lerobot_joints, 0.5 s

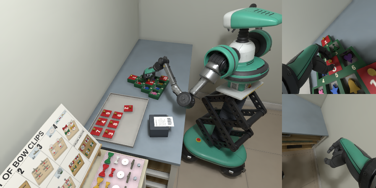R joints 19 61 43 132 77 -114 22, 364 -385 304, 0 0 -100, 100 -1 0, 10, tips 15 29 124, 15 65 126, 6 44 74, -10 40 66, -22 39 59. L joints 9 46 7 120 23 -86 43, 489 401 57, 1 3 -100, -87 -49 -3, 23, tips 15 -28 124, 24 -67 126, 6 -67 125, -10 -42 63, -22 -40 57. Torso joints 190. Base. Camera -447 1177 928, 61 -46 -64, -60 -80 0
{"right_j1.pos": 19.2, "right_j2.pos": 61.1, "right_j3.pos": 42.8, "right_j4.pos": 132.2, "right_j5.pos": 76.9, "right_j6.pos": -114.2, "right_j7.pos": 22.3, "right_grip.pos": 11, "right_thumb_x.pos": 14.8, "right_thumb_y.pos": 28.9, "right_thumb_z.pos": 124.5, "right_index_x.pos": 15.4, "right_index_y.pos": 64.5, "right_index_z.pos": 125.6, "right_middle_x.pos": 6.4, "right_middle_y.pos": 43.8, "right_middle_z.pos": 74.4, "right_ring_x.pos": -9.6, "right_ring_y.pos": 40.3, "right_ring_z.pos": 66.1, "right_little_x.pos": -21.5, "right_little_y.pos": 39.5, "right_little_z.pos": 59.3, "left_j1.pos": 8.8, "left_j2.pos": 45.9, "left_j3.pos": 6.6, "left_j4.pos": 120.0, "left_j5.pos": 22.9, "left_j6.pos": -85.5, "left_j7.pos": 42.5, "left_grip.pos": 24, "left_thumb_x.pos": 15.0, "left_thumb_y.pos": -28.3, "left_thumb_z.pos": 124.1, "left_index_x.pos": 23.7, "left_index_y.pos": -66.6, "left_index_z.pos": 125.8, "left_middle_x.pos": 6.5, "left_middle_y.pos": -66.6, "left_middle_z.pos": 125.4, "left_ring_x.pos": -10.1, "left_ring_y.pos": -41.8, "left_ring_z.pos": 63.2, "left_little_x.pos": -21.7, "left_little_y.pos": -40.2, "left_little_z.pos": 57.4, "t1.pos": 189.8, "forward.pos": 0.0, "left.pos": 0.0, "turn_left.pos": 0.0}

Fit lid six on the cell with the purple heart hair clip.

{"right_j1.pos": 19.1, "right_j2.pos": 61.1, "right_j3.pos": 42.8, "right_j4.pos": 132.2, "right_j5.pos": 76.9, "right_j6.pos": -114.2, "right_j7.pos": 22.3, "right_grip.pos": 11, "right_thumb_x.pos": 14.8, "right_thumb_y.pos": 28.7, "right_thumb_z.pos": 124.4, "right_index_x.pos": 15.3, "right_index_y.pos": 64.6, "right_index_z.pos": 125.6, "right_middle_x.pos": 6.3, "right_middle_y.pos": 43.7, "right_middle_z.pos": 74.4, "right_ring_x.pos": -9.7, "right_ring_y.pos": 40.3, "right_ring_z.pos": 65.5, "right_little_x.pos": -21.2, "right_little_y.pos": 39.7, "right_little_z.pos": 58.6, "left_j1.pos": 10.3, "left_j2.pos": 46.5, "left_j3.pos": 7.1, "left_j4.pos": 120.7, "left_j5.pos": 24.2, "left_j6.pos": -87.7, "left_j7.pos": 42.2, "left_grip.pos": 25, "left_thumb_x.pos": 15.0, "left_thumb_y.pos": -27.4, "left_thumb_z.pos": 124.1, "left_index_x.pos": 23.8, "left_index_y.pos": -67.3, "left_index_z.pos": 125.9, "left_middle_x.pos": 6.5, "left_middle_y.pos": -66.9, "left_middle_z.pos": 125.4, "left_ring_x.pos": -10.0, "left_ring_y.pos": -40.8, "left_ring_z.pos": 64.8, "left_little_x.pos": -21.7, "left_little_y.pos": -39.1, "left_little_z.pos": 59.0, "t1.pos": 189.8, "forward.pos": -0.1, "left.pos": 0.0, "turn_left.pos": 0.0}
